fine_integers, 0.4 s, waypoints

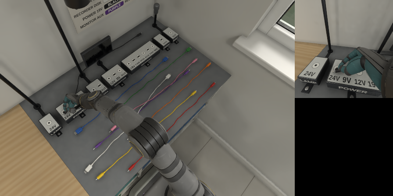R 674 113 862, 14 65 -74, 98 -21 0, 0, tips 14 34 103, 15 42 103, 5 38 53. Base. Camera 205 105 1655, 29 -34 -90, -70 -72 5
67405,11343,86185,-20040,-16230,-7708,0,1397,3372,10278,1508,4224,10340,545,3750,5283,0,0,0

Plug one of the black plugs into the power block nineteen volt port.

66342,11257,84805,-20122,-16167,-7750,0,1280,3177,10478,1368,4504,10571,546,3649,6281,23,-3,0
